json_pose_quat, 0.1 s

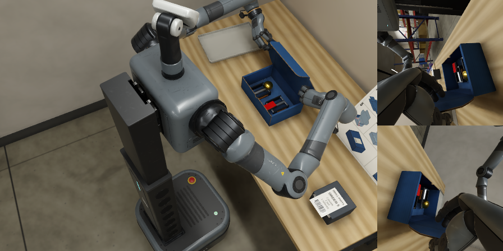R 596 -142 984, 62 47 -63, -60 80 0, 33, tips 17 22 123, 26 71 124, 6 71 124, -15 71 121. L 650 187 987, 46 -64 -62, 81 59 -1, 32, tips 17 -22 124, 26 -70 125, 6 -71 124, -13 -40 67. Base. Camera -283 -660 2219, 27 47 -84, 83 -55 -5
{"right": {"position": [0.596, -0.142, 0.984], "rotation": [0.408, -0.284, 0.857, 0.136], "gripper": 0.033, "thumb": [0.017, 0.022, 0.123], "index": [0.026, 0.071, 0.124], "middle": [0.006, 0.071, 0.124], "ring": [-0.015, 0.071, 0.121]}, "left": {"position": [0.650, 0.187, 0.987], "rotation": [0.386, 0.407, 0.803, -0.203], "gripper": 0.032, "thumb": [0.017, -0.022, 0.124], "index": [0.026, -0.070, 0.125], "middle": [0.006, -0.071, 0.124], "ring": [-0.013, -0.040, 0.067]}, "base": [0.000, 0.000, 0.000]}

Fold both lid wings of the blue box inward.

{"right": {"position": [0.595, -0.142, 0.984], "rotation": [0.409, -0.281, 0.858, 0.134], "gripper": 0.032, "thumb": [0.017, 0.019, 0.123], "index": [0.026, 0.067, 0.124], "middle": [0.006, 0.066, 0.124], "ring": [-0.015, 0.066, 0.121]}, "left": {"position": [0.649, 0.187, 0.986], "gripper": 0.025, "thumb": [0.017, -0.026, 0.124], "index": [0.025, -0.064, 0.125], "middle": [0.006, -0.066, 0.124], "ring": [-0.013, -0.041, 0.066]}}
